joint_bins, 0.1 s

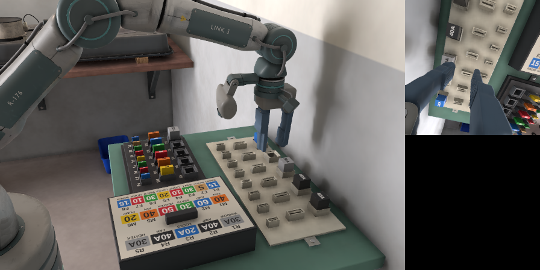R joints -9 40 67 0 73 -91, 684 107 910, 0 0 -100, -98 -18 0, 37. Torso joints 20. Base. Camera 450 -644 1336, 10 88 -46, 99 -11 0

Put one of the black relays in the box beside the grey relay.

133 138 114 128 133 123 104 128 128 128 128
